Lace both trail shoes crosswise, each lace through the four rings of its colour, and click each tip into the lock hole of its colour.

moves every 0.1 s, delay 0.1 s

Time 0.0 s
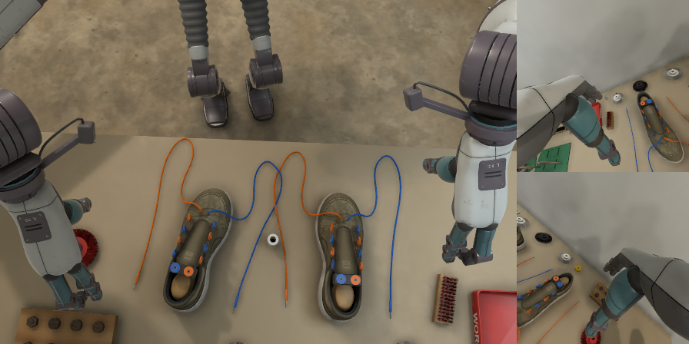C574 R431680270500600500516500401119t521486652i530630654m506630655e342690342 L568675284500600500485500599119t522514652i530370654m506370654e630679385

hold
Li499500500m500502500
Li497500500m500524498
Li494500500m500554482
Li493500499m502567454
Lm503550448
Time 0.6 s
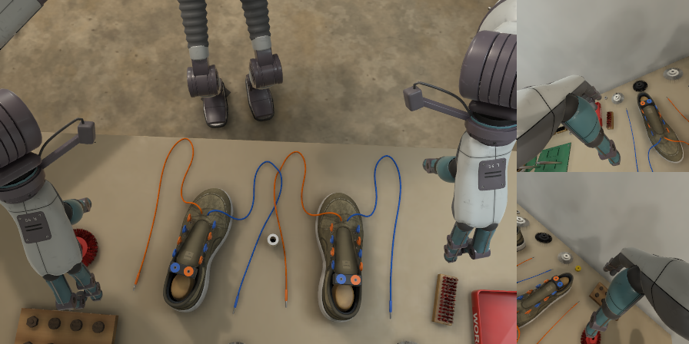C574 R431680270500600500516500401119t521486652i530630654m506630655e342690342 L568675284500600500485500599110t522514652i527370653m506396651e630679385

Lm502522462
Lm501506484
Lm500502492
Lm500501494
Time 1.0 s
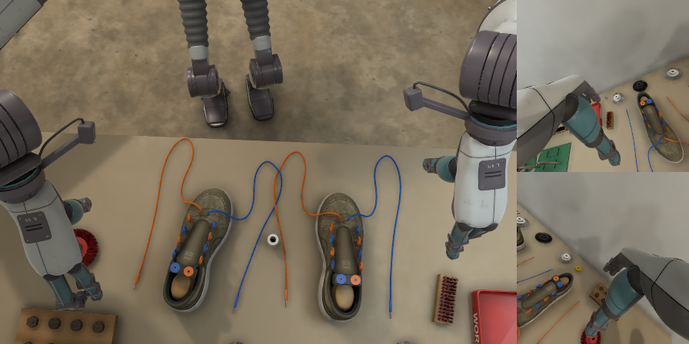C574 R431680270500600500516500401119t521486652i530630654m506630655e342690342 L568675284500600500485500599083t522514652i522374654m508445598e630679385

Ri499500500m500498500
Ri497500500m500476498
Ri494500500m501446482
Ri493500499m502433454
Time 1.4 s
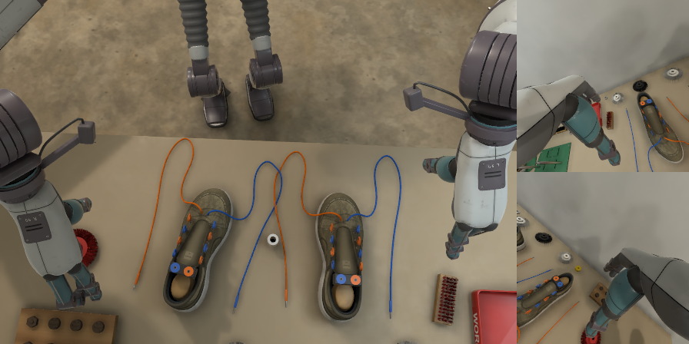C574 R431680270500600500516500401116t521486652i528629654m506616654e342690342 L568675284500600500485500599083t522514652i522374654m508446593e630679385

Rm502450448
Rm502478462
Rm501494484
Rm501498492
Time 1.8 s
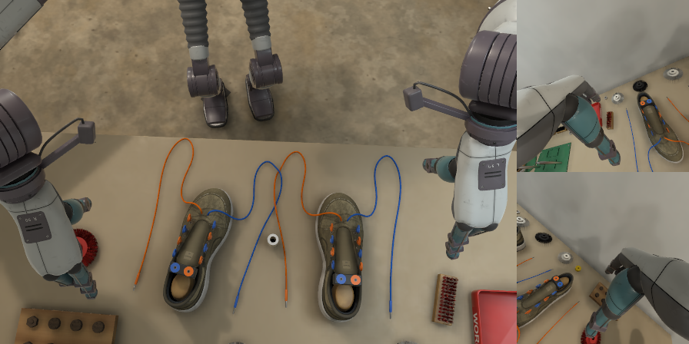C574 R431680270500600500516500401084t521486652i522626654m508555600e342690342 L568675284500600500485500599083t522514652i522374654m508446593e630679385

Ri499499500m500499494 Li499501500
R504499497500500499500t500503501i499496500 Lt500497501i499504500
R511497493499500497500t500507501i499493500 Lt500493501i500507500
R522494487499500494500t500510501i500493499 Lt500490501i500507499
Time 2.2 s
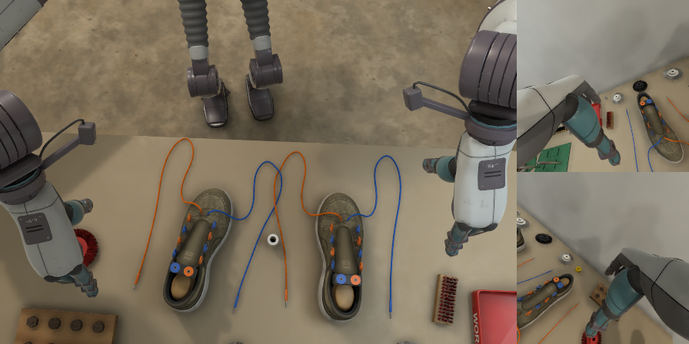C574 R432680269501600500516499401079t521487652i521619656m508554593e343690341 L568675284500600500485500599079t522513652i521381656m508446593e630679385

R532491480498500492500t500511501i500493499 Lt500489501i500507499
R538490477497499491500t500510500i500493499 Lt500490500i500507499
R539490476497499490500t500511500i500492500 Lt500489500i500508500
R533491480497500491500t500511500i500490497 Lt500489500i500510496
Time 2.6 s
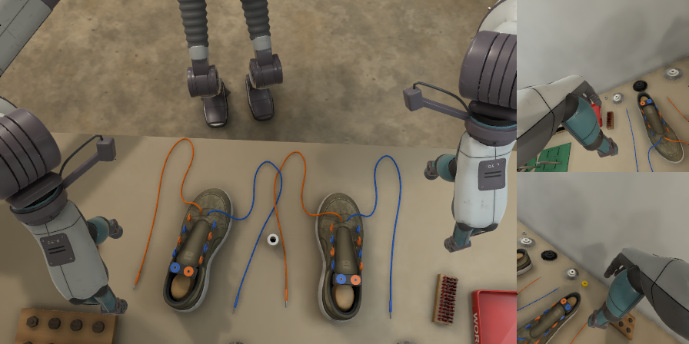C574 R445677262512599497516496401063t522499653i521612655m508554593e352691334 L568675284500600500485500599063t522501653i521388655m508446593e630679385

R523493486498500493500t500510499i501489491 Lt500490499i501511491
R513496492t500510493i502490485 Lt500490493i502510485
Rt501511487i503491484 Lt501489486i502509484
Rt502510483i502491489 Lt502490483i502509490
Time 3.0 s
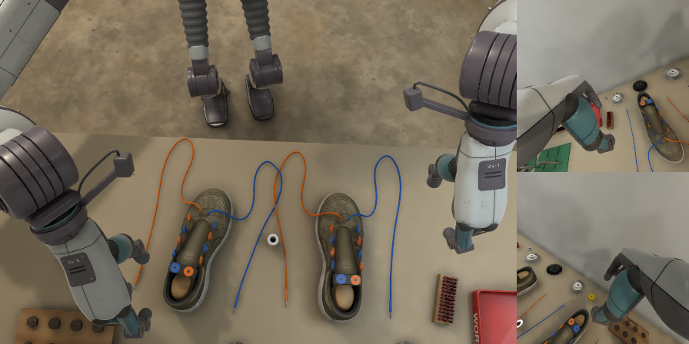C574 R456673255521598495516492402039t522515650i523596643m508554593e359692329 L568675284500600500485500599039t522485650i523404643m508446593e630679385

Rt502506487i502491495 Lt502494487i502510495
Rt501506492i501490499 Lt501494492i501510499
Rt500508496i501490500 Lt500492497i501510500
Rt500510498i501489500 Lt500490498i501510500
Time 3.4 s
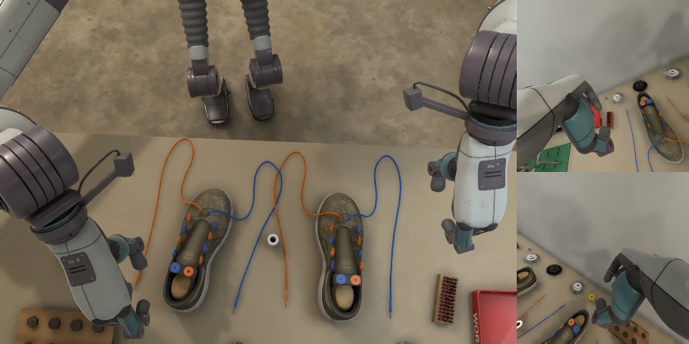C574 R456673255521598495516491402024t524525634i525584635m508554593e359692329 L568675284500600500485500599024t524475634i525416635m508446593e630679385

Rt500508499i501495500 Lt500492500i501505500 B499502499
Rt500507500i500496500 Lt500494500i500504500 B497505496
Rt500507500i500498500 Lt500493500i500502500 B495510493
Rt500501500 Lt500498500 B493515490
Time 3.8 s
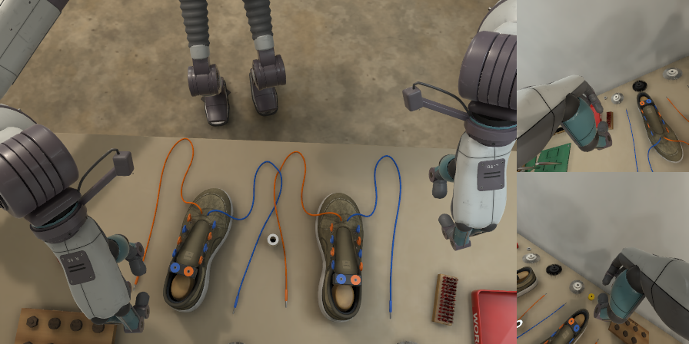C574 R456674256521598495515492402010t524535633i526577635m508554593e360692330 L568675284500600500486500599010t524465634i526423636m508446593e631679385

Rt500502498i501493497m500500498 Lt500497498i501507497m500500498 B491519488
Rt500499500i500499500m500501500 Lt500501500i500501500m500499500 B490523485
Rt500503500i500501500 Lt500498500i500499500 B488527482
Rt500500501i499502501m500500501 Lt500498500i500499500 B486530480
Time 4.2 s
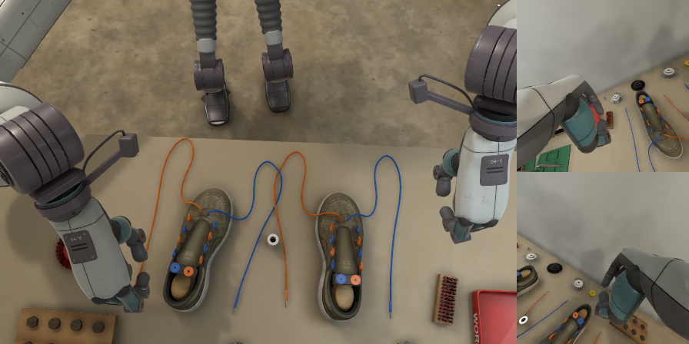C574 R456673262521598494511491401006t524537632i527573634m508554592e362692339 L569675286500600500490500599006t524463633i527427634m508446592e635679384

Rt501507498i501495498m500500498 Lt501492497i501507497m500500497 B485532478
Rt500502500i500501500m500499500 Lt500498500i500499500m500501500 B485534477
Rt500502501 Lt500499501m500500501 B484536476
Rm500500501 Li499495502 B483537475
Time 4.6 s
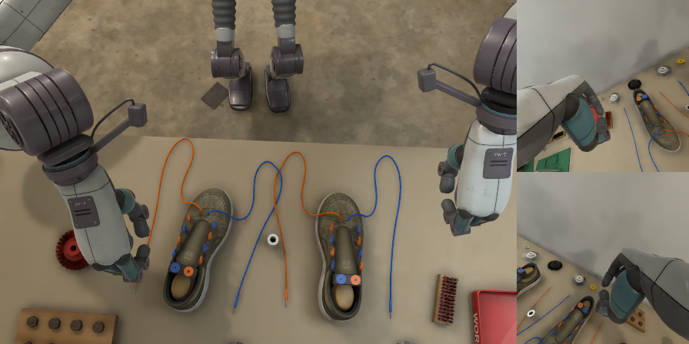C574 R456673271521598493506491401001t524541632i527572634m508554592e367692355 L570675288500600500496500600000t525458632i527430633m508446591e643679382

B483538474
B483538475
B483537475
B483536476
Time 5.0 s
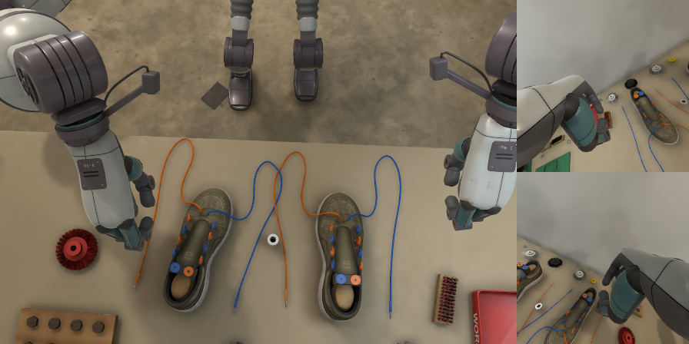C574 R457673284520598491497491400003t524541634i527575635m508554593e375692373 L572675291500600500504500600003t524459633i527425635m508445593e652679379

B484534477
B485532478
B487529480
B488526482
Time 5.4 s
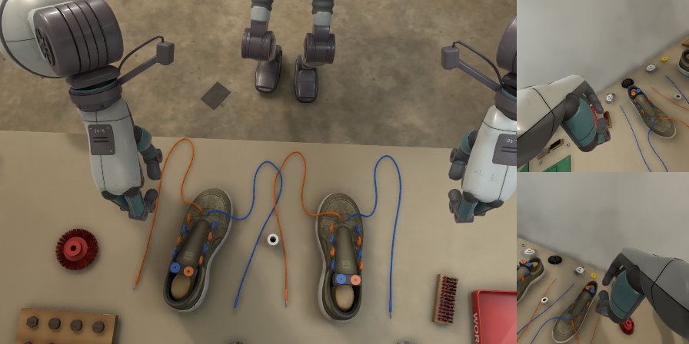C574 R458673293519598490491491401003t524541634i527575635m508554593e383692389 L574675293500600500510500599003t524459633i527425635m508445593e659679375

B490523485
B491519488
B493514490
B495510493
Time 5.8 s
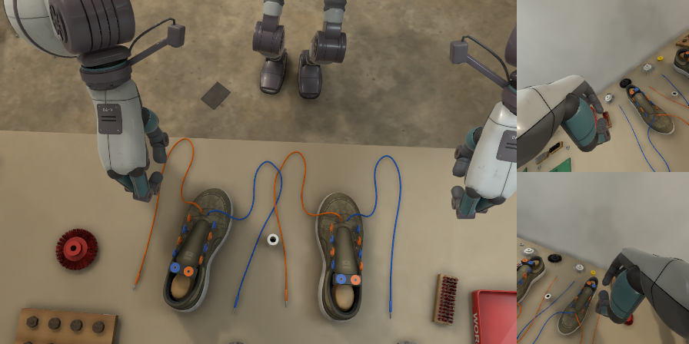C574 R460673300519598489486491401003t524541634i527575635m508554593e389692399 L575675294500600500515500599003t524459633i527425635m508445593e665679372

B498506496
hold
hold
hold
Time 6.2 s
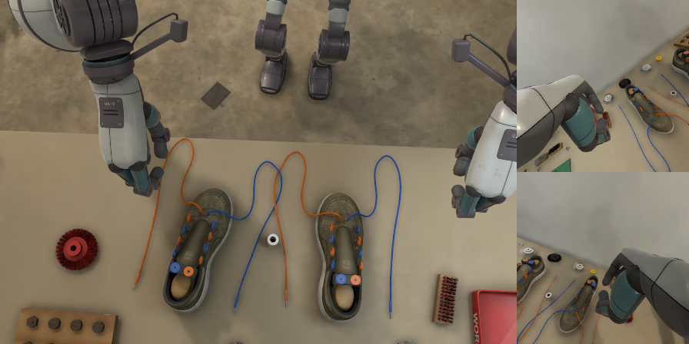C574 R460673301519598489485491402003t524541634i527575635m508554593e391692402 L575675294500600500516500599003t524459633i527425635m508445593e666679371

hold
hold
hold
hold
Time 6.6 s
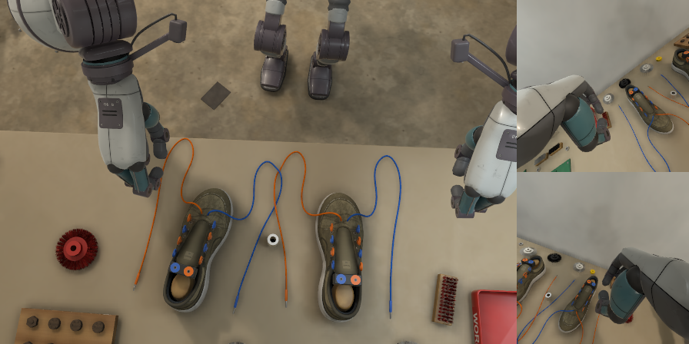C574 R460673302519598489485491402003t524541634i527575635m508554593e391692402 L575675294500600500516500599003t524459633i527425635m508445593e666679371

hold
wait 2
R500505500e497499502 L500505500e496513496
R500513499e494502504 L500513499e491529492
R499521499e493508504 L499522498e488540490
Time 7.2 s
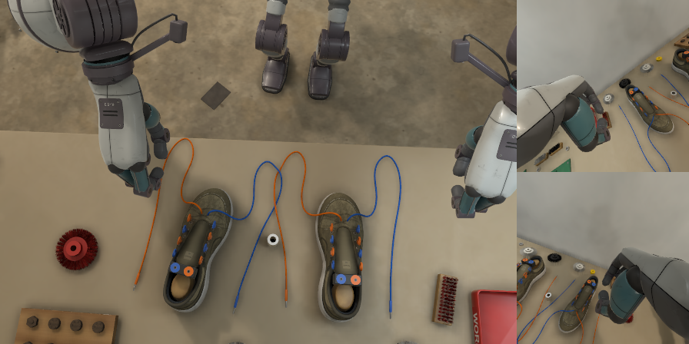C574 R460674302519598489485491402003t524541634i527575635m508554593e390692403 L575676295500600500516500599003t524459633i527425635m508445593e665681371

R500525498e493513504 L499526499e488543490
R500528499e494517503 L500528500501500499500e489543491
R500523500e495517501 L501523500e491536492
R500520501e496518500 L500521500e492533492
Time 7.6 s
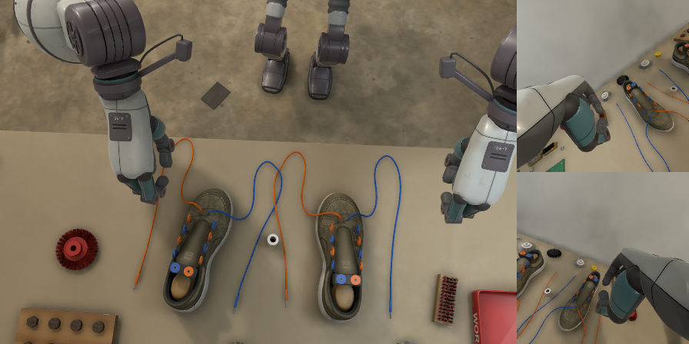C574 R460685301518598489485492402003t524541634i527575635m508554593e387698404 L575687294500600500516500599003t524459633i527425635m508445593e661699367

R500520501e497519498 L500521500e492533492
R500521500e497519498 L499521500500500500500e491534492
R500519500e497517498 L499518500e490533491
R500514501e497515497 L500513500e489530490
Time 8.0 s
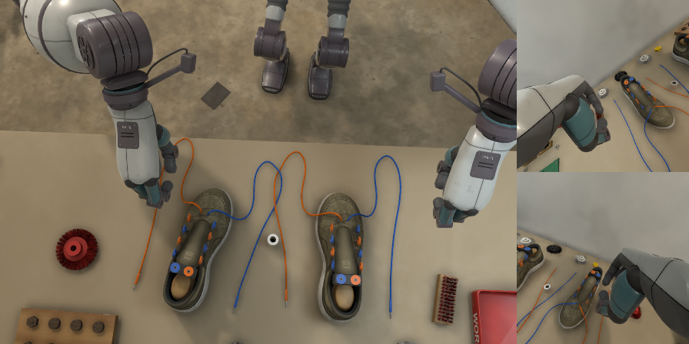C574 R460694301519598489485491402003t524541634i527575635m508554593e386706404 L575696294500600500516500599003t524459633i527425635m508445593e657714364

Re498508497 L500506501e489522491
R500499501 L500500501e493511495
hold
hold
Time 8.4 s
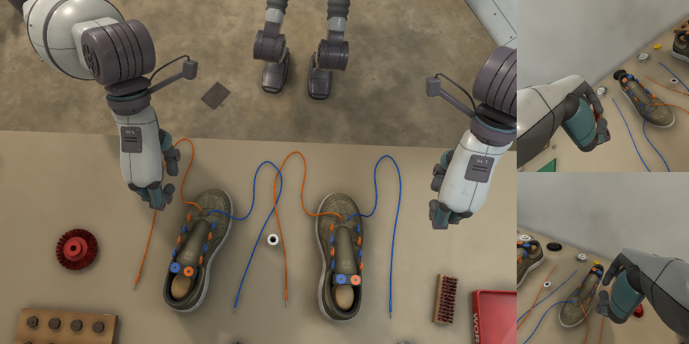C574 R460698301519598489485491402003t524541634i527575635m508554593e385710403 L575700294500600500517500599003t524459633i527425635m508445593e653723360

hold
R507502493500506500500 L499502498499500501500e503499502
R516503485501512499500t500499499i500501500 L497503496499499502500e507497504
R529505475502520499500 L497504493499499504500e507497504
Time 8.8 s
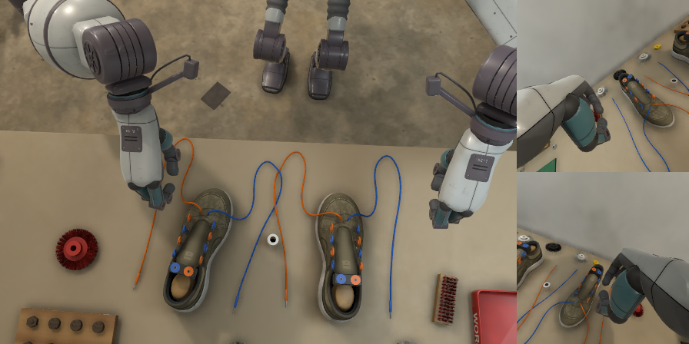C574 R460698301518598488481491402003t524541634i527575635m508554593e386709402 L575699294499600500517500599003t524459633i527425635m508445593e654723361

R538507468503527499500 L497505491498499506500e506500505
R544507463503531499500e550479449 L496505490498499506500e504505504
R545507462502532499500e551463454 L495505490498498506500e501508503
R544506463502532500500e554452459 L494505490498498507500
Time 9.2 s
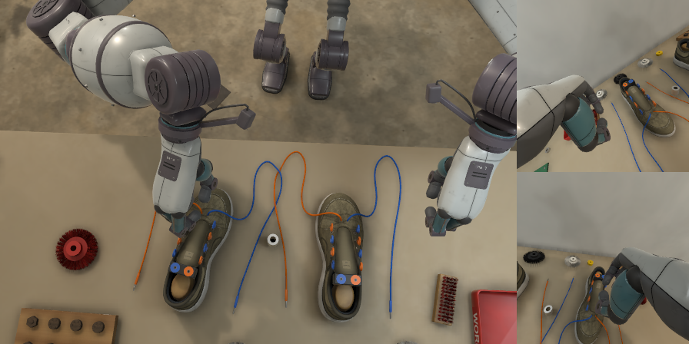C574 R473700290517598486453496412005t524540633i527576635m508554593e402704384 L573701291494600498515503599003t524459633i527425635m508445593e656723362

R543505463502532500500e561449462 L494504491497499507500
R544506462502532499500e569450465 L495505490497499506500
R543507462502532499500e577454469 L495505490498498506500
R540507464502530500500e580461476 L494505490498498506500
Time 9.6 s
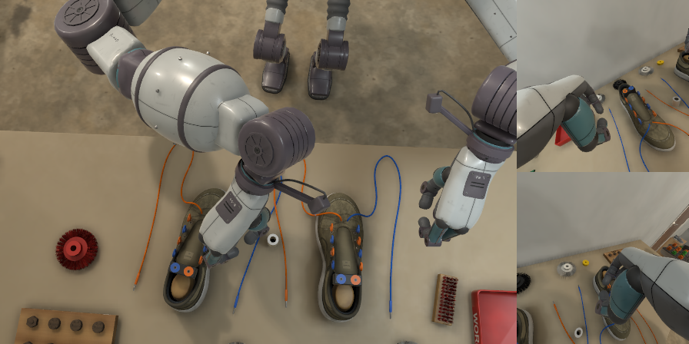C574 R493703271511598483414501449005t524540633i527576635m508554593e428684367 L570703286483598494512508599003t524459633i527425635m508445593e655727363

R537507467501528500500e584468481 L495505491498499506500e498506501
R531517474501523500500e574479488 L495505491498499506500e499511503
R523529480500517500500e557492492 L495504491497499507500
R512545488499510500500e530510493 L494506492498499506500
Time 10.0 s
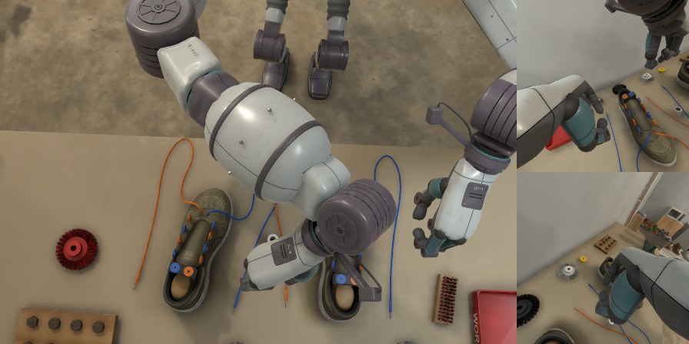C574 R509708257505599484401503487005t524540633i527576635m508554593e462670358 L567705282475596492509511599003t524459633i527425635m508445593e654731364

R504557495499504500500e504527494 L494508493498499504500
R500562499e493531495 L496510496
R499562500e492531496 L498512498500500501500
R501551500 L500507499
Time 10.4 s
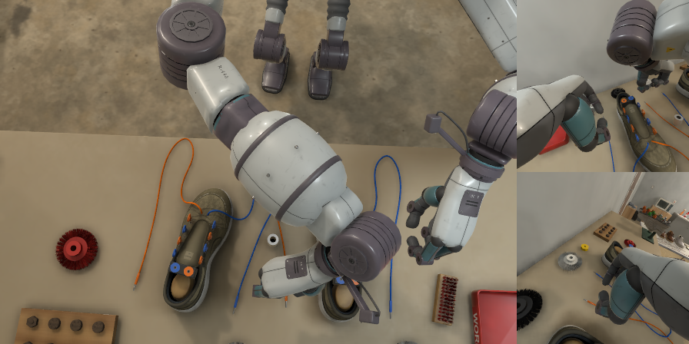C574 R512731254503599483400503497005t524540633i527576635m508554593e469679356 L565708279469595489507514599003t524459633i527425635m508445593e654735365

R501543502 L501506501
R500528501 L500503501
R500517500
R500508500
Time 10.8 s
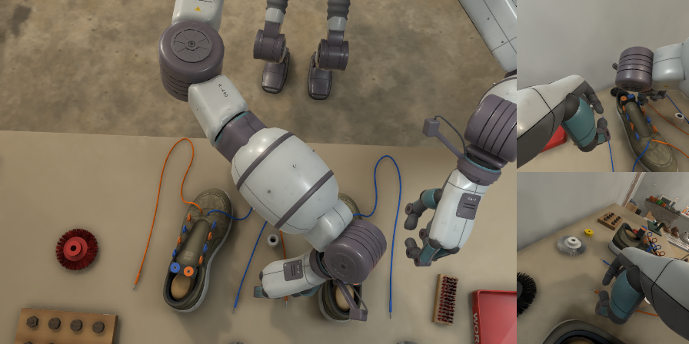C574 R512749254503598483400503496005t524540633i527576635m508554593e467689355 L565711279468594489507514599003t524459633i527425635m508445593e655737366

hold
hold
hold
R500501500
R500502501
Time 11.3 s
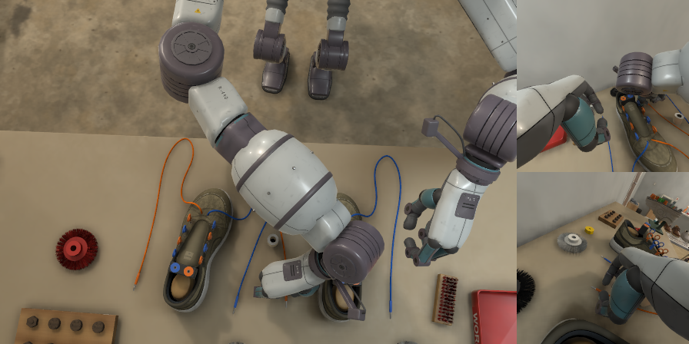C574 R512751254504598483400503496005t524540633i527576635m508554593e467690355 L565711279469594489507514599003t524459633i527425635m508445593e654737366

R499503501500499499500
R499503502500498499500
R498504502501498500500 L500500500
R499505502
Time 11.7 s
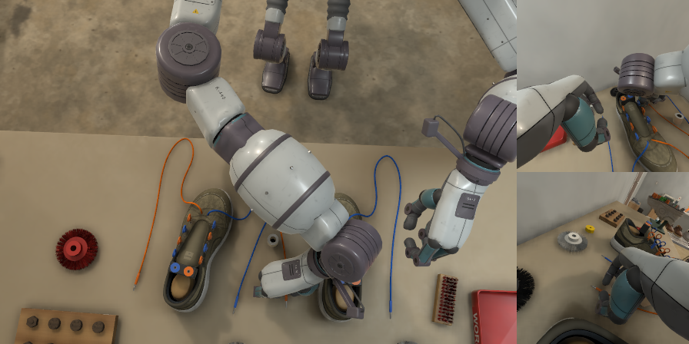C574 R512752255505598483400504495005t524540633i527576635m508554593e466690355 L565711279468594489507514599003t524459633i527425635m508445593e654737366

R500506501500499500500
R500506500
R500505500
R500500500
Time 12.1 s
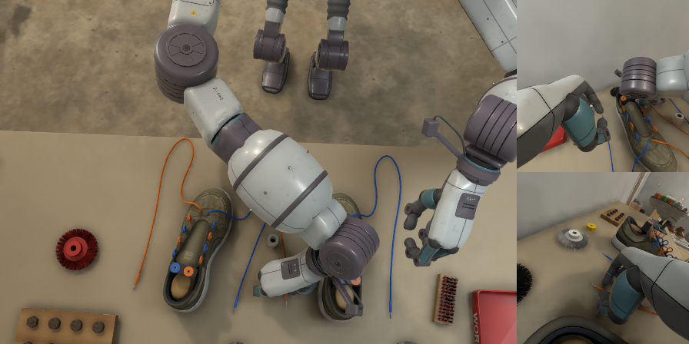C574 R512755255505598483400504493005t524540633i527576635m508554593e465691355 L565711279469594489507514599003t524459633i527425635m508445593e655737366

Ri499500501
hold
hold
hold
hold
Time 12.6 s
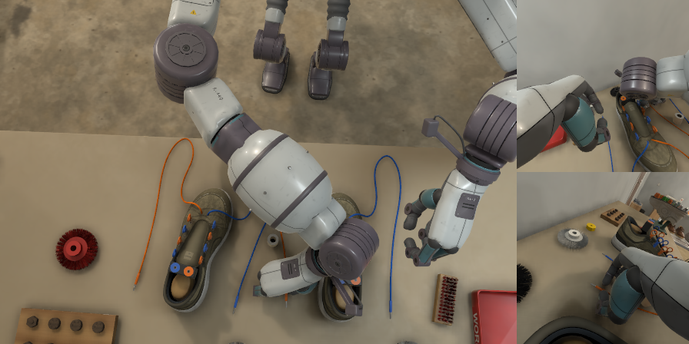C574 R512754255505598483400504493005t524540633i526576635m508554593e465691355 L565711279469594489507514599003t524459633i527425635m508445593e654737366

hold
Rt500504500i500496500
Rt500505500i501495500
hold
Rt500503500i501495500
Rt500503500i500495500
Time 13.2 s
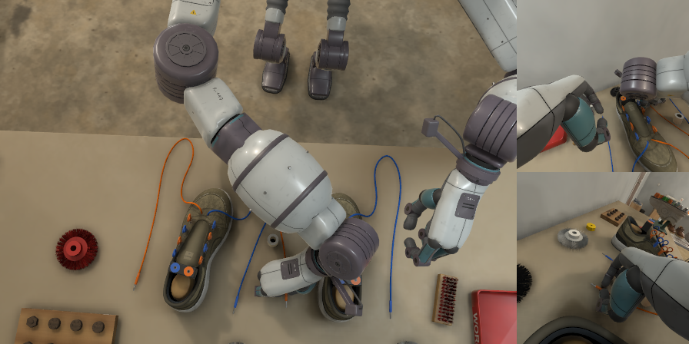C574 R512755255505598483400504493000t524544633i527571635m508554593e465691355 L565711279469594489507514599003t524459633i527425635m508445593e654737366

hold
Rt500503500i500496500
Rt500503500
R500501500t500499500i500499500
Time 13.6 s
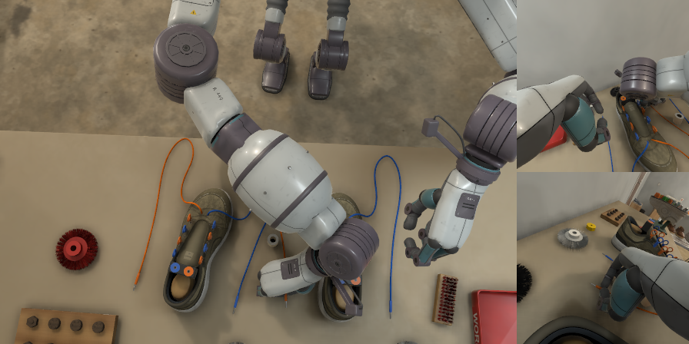C574 R512754255505598483400504493000t524547633i528567635m508554593e465691355 L565711279469594489507514599003t524459633i527425635m508445593e654737366

Rt500501499i500498499m500500499
Rt501503498i501496498m500500496
Rt501504498i501496498
Rt501506497i501495497m500500496
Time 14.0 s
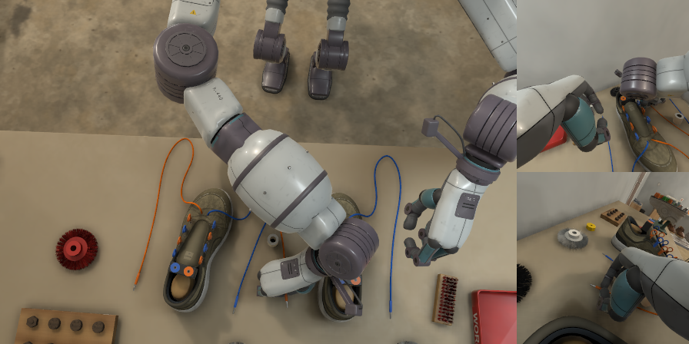C574 R512755255505598483400504493000t524547633i528566635m508554590e464691355 L565711279469594489507514599003t524459633i527425635m508445593e654737366

Rm500500496
Rm500500496
Rm500500496
hold
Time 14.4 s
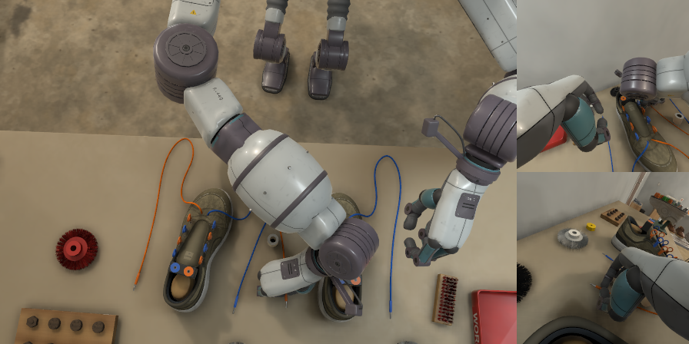C574 R512755255505598483400504493000t524547633i528566635m509554585e464691355 L565711279469594489507514599003t524459633i527425635m508445593e654737366

Rt501505498m500500496
hold
R500499499t501508496i502493496m500500497 Lt500501500i500499500
R500496499t501509495i502491495m500501498
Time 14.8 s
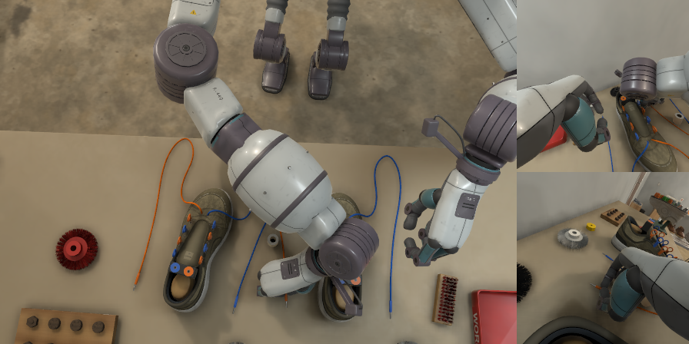C574 R512755255505598483400504493000t524547633i528566635m509554581e464691355 L565711279469594489507514599003t524459633i527425635m508445593e654737366

R500490500m500501498
R500481502t501509496
R500472504
R500465508
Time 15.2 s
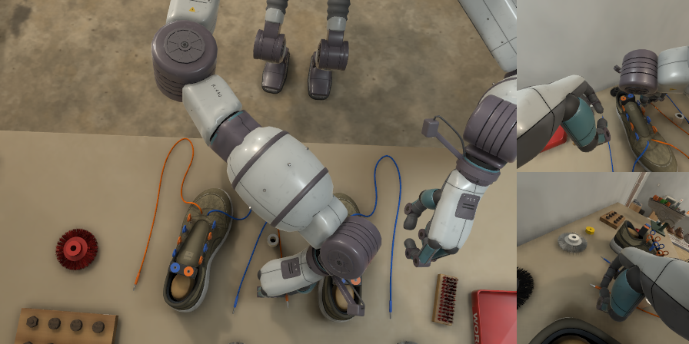C574 R512749256505598483400504493000t525547633i528566635m509555579e464689355 L565711279469594489507514599005t524460633i527424635m508445593e655737366

R499461513500499500500
R498457520499497501500e481468508
R497455527499495501500e476459512 Le500499500
R497454533499494501500e474451517
